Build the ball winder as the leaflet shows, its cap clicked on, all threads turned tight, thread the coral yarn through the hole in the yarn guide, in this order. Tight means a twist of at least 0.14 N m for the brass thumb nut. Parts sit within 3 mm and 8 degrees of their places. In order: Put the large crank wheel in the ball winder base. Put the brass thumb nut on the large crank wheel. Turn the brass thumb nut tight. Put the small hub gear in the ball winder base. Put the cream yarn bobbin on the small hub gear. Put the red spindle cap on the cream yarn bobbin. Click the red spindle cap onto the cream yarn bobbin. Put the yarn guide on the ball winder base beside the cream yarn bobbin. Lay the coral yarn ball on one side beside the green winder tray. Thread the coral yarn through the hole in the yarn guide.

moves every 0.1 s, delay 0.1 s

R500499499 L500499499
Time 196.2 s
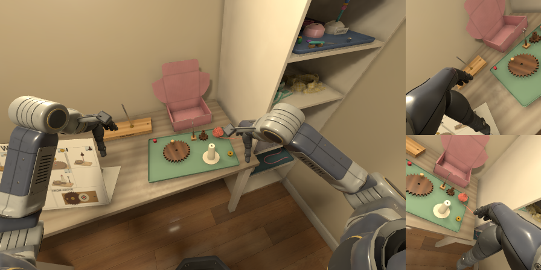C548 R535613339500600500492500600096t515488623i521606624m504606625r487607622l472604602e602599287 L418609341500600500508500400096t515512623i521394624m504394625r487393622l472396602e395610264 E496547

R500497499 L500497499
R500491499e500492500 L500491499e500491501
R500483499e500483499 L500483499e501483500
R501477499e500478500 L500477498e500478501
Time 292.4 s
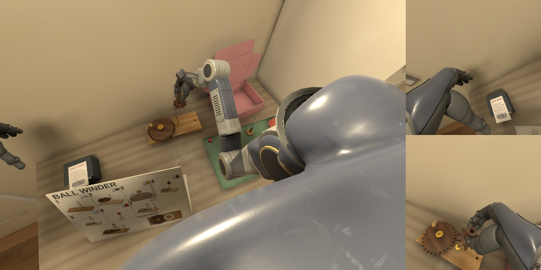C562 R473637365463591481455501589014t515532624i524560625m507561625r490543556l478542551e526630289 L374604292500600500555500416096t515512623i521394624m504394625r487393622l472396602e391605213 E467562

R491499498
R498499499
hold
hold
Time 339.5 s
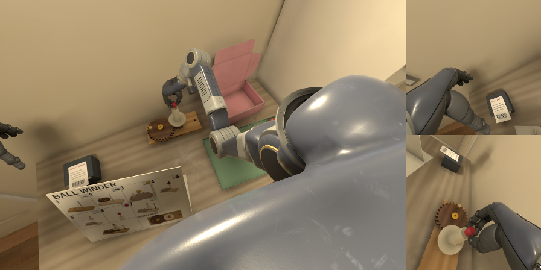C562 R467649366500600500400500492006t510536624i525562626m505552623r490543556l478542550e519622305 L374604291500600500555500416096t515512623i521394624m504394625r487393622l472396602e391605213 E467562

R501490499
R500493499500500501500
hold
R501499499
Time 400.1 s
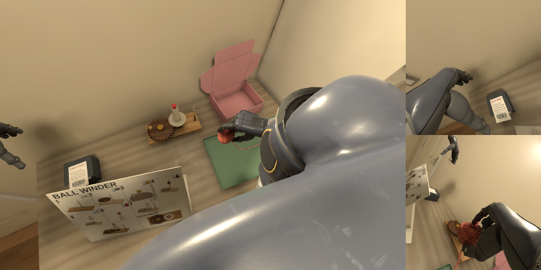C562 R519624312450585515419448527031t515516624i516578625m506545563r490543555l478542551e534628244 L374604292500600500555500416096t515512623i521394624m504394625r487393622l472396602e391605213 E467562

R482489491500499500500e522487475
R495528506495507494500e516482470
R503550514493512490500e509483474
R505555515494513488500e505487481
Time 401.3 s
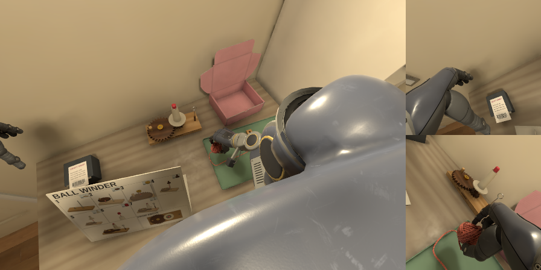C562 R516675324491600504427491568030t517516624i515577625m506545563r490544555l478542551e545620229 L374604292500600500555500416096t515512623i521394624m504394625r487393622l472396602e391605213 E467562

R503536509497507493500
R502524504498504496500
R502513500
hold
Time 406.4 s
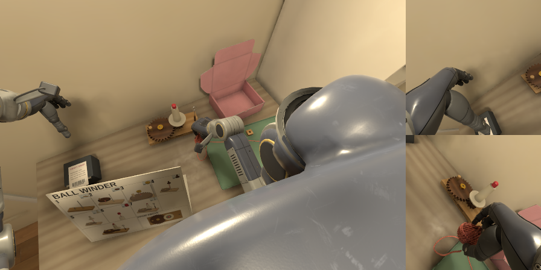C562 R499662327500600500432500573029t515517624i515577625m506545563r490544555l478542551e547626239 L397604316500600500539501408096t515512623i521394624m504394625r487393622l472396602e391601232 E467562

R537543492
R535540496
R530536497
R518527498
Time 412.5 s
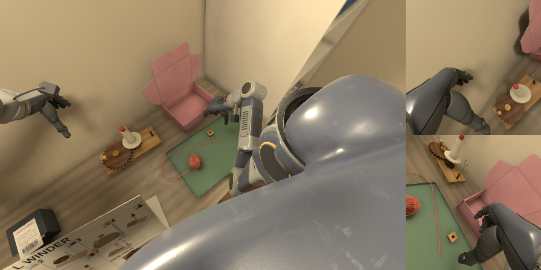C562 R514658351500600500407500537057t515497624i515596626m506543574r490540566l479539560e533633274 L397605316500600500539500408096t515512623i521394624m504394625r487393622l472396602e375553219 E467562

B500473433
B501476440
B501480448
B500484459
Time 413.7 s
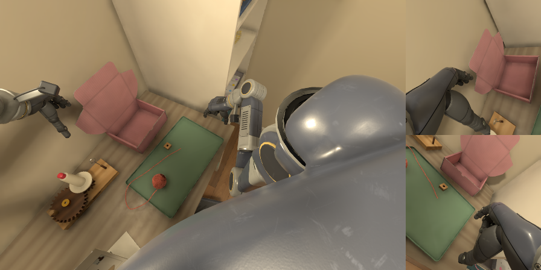C562 R514658351500600500407500537057t515497624i515596626m506543574r490540566l479539560e534633274 L397605316500600500539500408096t515512623i521394624m504394625r487393622l472396602e375553219 E467562

E506500
E527499
E558497
E590496
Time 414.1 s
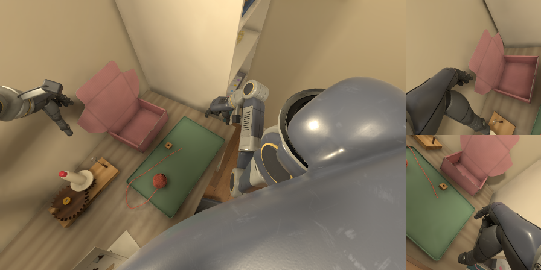C562 R518658350500600500408500540057t515497624i515596626m506543574r490540566l479539560e534633273 L399605319500600500536500407096t515512623i521394624m504394625r487393622l472396602e374553223 E469562

E610495
E612494
E595495
E563497
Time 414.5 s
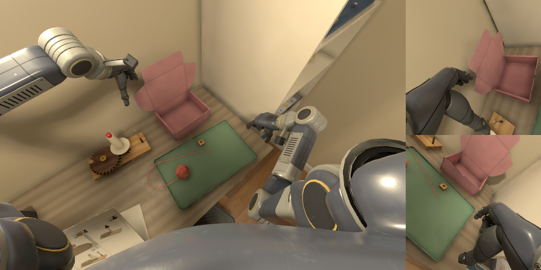C561 R566658332500600500433500575057t515497624i515596626m506543574r490540566l479539560e549633254 L445605353500600500494500400096t515512623i521394624m504394625r487393622l472396602e382554276 E493561

hold
hold
hold
hold
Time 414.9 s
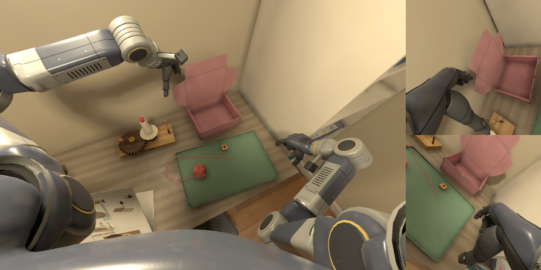C561 R586658315500600500451500587057t515497624i515596626m506543574r490540566l479539560e552634243 L472605362500600500473500404096t515512623i521394624m504394625r487393622l472396602e394554300 E506560

hold
hold
L508510494t500498501i500502501m500502500r500503500l500502501
L516521488499499500500t500490501i500510501m500511500r500511500l500508504
L524531483499498500500t500489501i500511501m500512500r500512500l500508504
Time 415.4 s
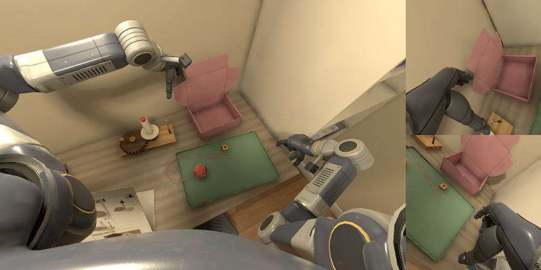C561 R586658315500600500451500587057t515497624i515596626m506543574r490540566l479539560e553634243 L475608360500600499473499404096t515511623i521396625m504395625r488395622l472397603e395555301 E506560

L530539480499498501500t500487500i500512500m500512500r500512500e521518518
L533542478498498501500t500488500i500511500m500512500r500512500l501505503e525519520
L532542478498497500500t500487500i500512500m500512500r500512500l501512503e527525518
L532543478499497500500t500493500i500511500m500511500r500511500l500509503e529529516
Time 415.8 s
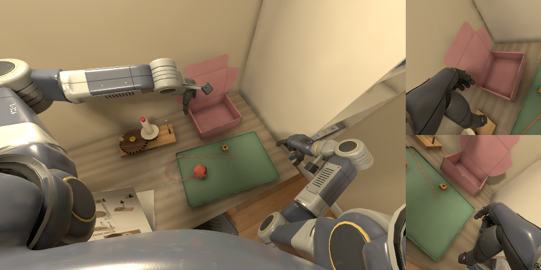C561 R586658315500600500451500587057t515497624i515596626m506543574r490540566l479539560e552633243 L488626351499600497476497403068t515495624i521412626m504412625r488412622l472405607e404563308 E506560

L532543478499498500500t500494500i500504500m500505500r500505500l500508501e533529514
L532543478499498500500t500499500m500500499r500503500l499501499e536528512
L532543477498498501500t500488499i500505499m500502499l499501498
L532543477498498501500t500498500i500502500m500502500l499494498
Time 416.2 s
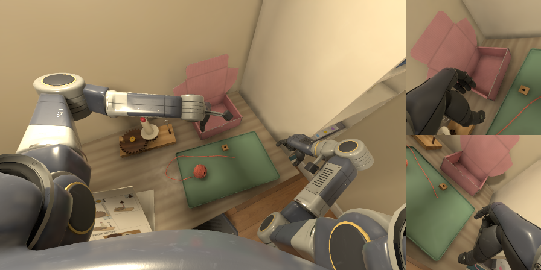C561 R586658315500600500451500587057t515497624i515596626m506543574r490540566l479539560e552633243 L503646342499600494480494402054t515488624i521419626m504418625r488419622l473419611e418575315 E506560

L532543478499498500500t500490499i500506499m500504500l500499498
L532542478499498500500t500504500i500499500m500501500l500500499e539527499
L532542478499498500500e540525496
L530540479499497500500m500499501e538525492
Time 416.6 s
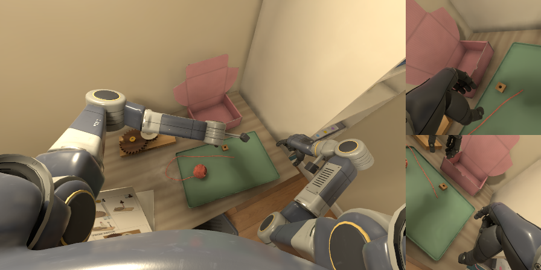C561 R586658315500600500451500587057t515497624i515596626m506543574r490540566l479539560e552634243 L517665332498600492483492402045t515482624i521423625m504421625r488420622l473418609e435589316 E506560

L527537480e535522490
L521528485499499500500e527515491
L513518490499499499500e517510494
L505508495
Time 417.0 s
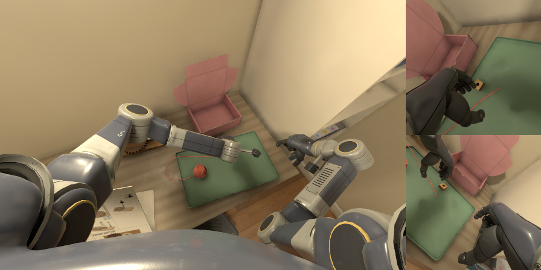C561 R586658315500600500451500587057t515497624i515596626m506543574r490540566l479539560e552634243 L528680325498599490485490402050t515486624i521421625m504420626r488420622l473418609e450599312 E506560

hold
L499499499500500500500
hold
L500501499
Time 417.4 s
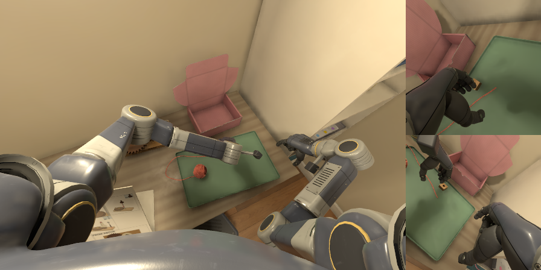C561 R586658315500600500451500587057t515497624i515596626m506543574r490540566l479539560e552634243 L529681324498599490486490402050t515486624i521421625m504420626r488420622l473418609e453599311 E506560

L500511499
L499521499
L498524499
L499522498
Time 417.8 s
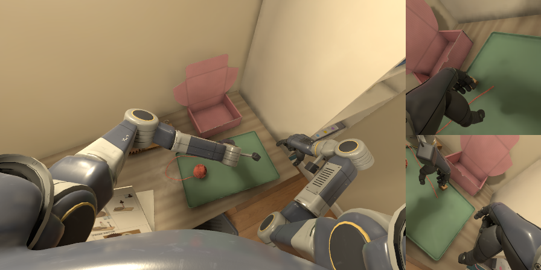C561 R586658315500600500451500587057t515497624i515596626m506543574r490540566l479539560e552634243 L529688324498599489486489402050t515486624i521421625m504420626r488420622l473418609e453602310 E506560

L499519498e507505495
L499514498
L498507492
L497502485
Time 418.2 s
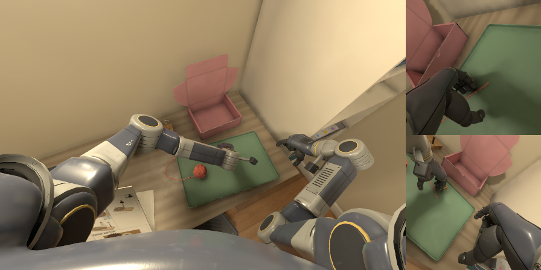C561 R586658315500600500451500587057t515497624i515596626m506543574r490540566l479539560e552634243 L529695324498599490486490402050t515486624i521421625m504421626r488420622l473418609e456605307 E506560

L497500482
L497499483
L496500483
L496499483e500501499
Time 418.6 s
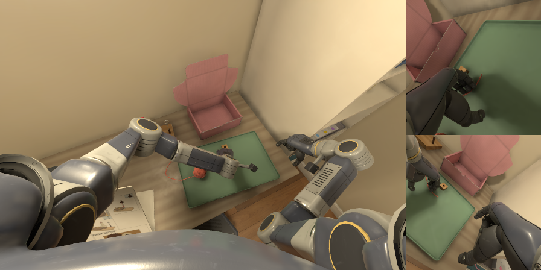C561 R586658315500600500451500587057t515497624i515596626m506543574r490540566l479539560e552634243 L528696316499599490486490402050t515486624i521421625m504420626r488420622l473418609e455607305 E506560

L497495484
L498489487
L499480492
L499472498
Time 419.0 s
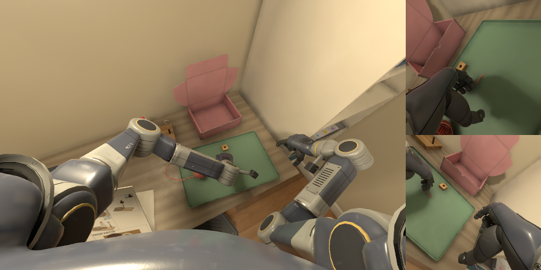C561 R586658315500600500451500587057t515497624i515596626m506543574r490540566l479539560e552634243 L527692310499599490486490402050t515486624i521421625m504420626r488420622l473418609e454607305 E506560

L499474500e496490509
L499480499e499491507
L499489499
hold
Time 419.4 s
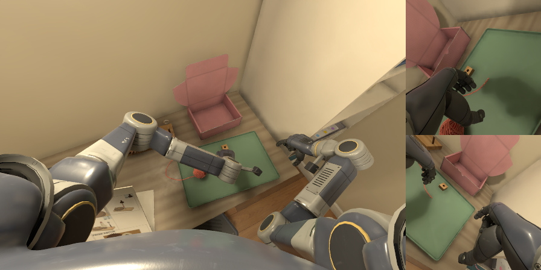C561 R586658315500600500451500587057t515497624i515596626m506543574r490540566l479539560e552634243 L527682310499599490486490402050t515486624i521421625m504420626r488420622l473418609e452604308 E506560

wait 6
Lt500501501i500498501m500501499
Lt500506502i499492502m500511495r500506498l500501500
Lt500515501i497483501m501526480r500523488l502517498
Lt500521499i495479498m501532462r502539465l506538483
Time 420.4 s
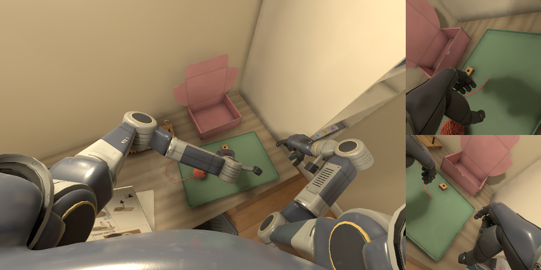C561 R586658315500600500451500587057t515497624i515596626m506543574r490540566l479539560e552634243 L527682310498599490486489402052t515488625i521418626m504423624r488421621l473418609e452603309 E506560

Lt500520498i495482497m501523458r502531454l506541461
Li498490498m501510470r502515459l503523457
Li499496499l500506470
Lm501501495l500500489
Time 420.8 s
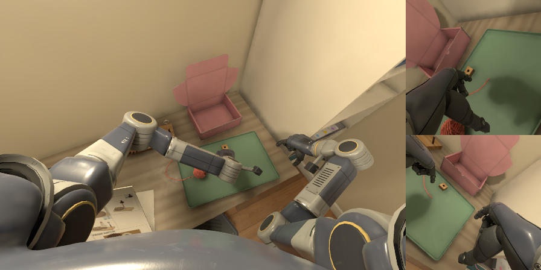C561 R586658315500600500451500587057t515497624i515596626m506543574r490540566l479539560e552634243 L527682310498599490486489402070t515510623i516395624m506456579r490460575l479462574e452603309 E506560

Ll501500498
L498501503501497500500t500487501i499508501r500500499l501499497
L497503508503492500500t500484500i499511501
L497505513505487500500t500485498i500512501
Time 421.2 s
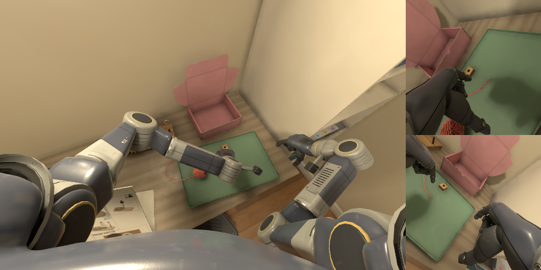C561 R586658315500600500451500587057t515497624i515596626m506543574r490540566l479539560e552634243 L527683311499600490488490401068t515509624i515397624m506457574r490460567l479461562e452604308 E506560

L496507518506483500500t500490493i500513492
L496507516505484500500t500488485i500513487
L497505512504488500500t501490485i501512483e511503497
L498503507503492500500t501489489i501510489
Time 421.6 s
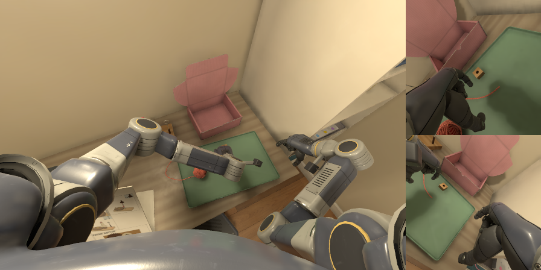C561 R586658315500600500451500587057t515497624i515596626m506543574r490540566l479539560e552634243 L525685318500600497510497401038t515490617i515416618m506457574r490460566l479461560e455607305 E506560

Lt502486495i502510495
Li501510499
Lt501491500i501511500
Li500505500
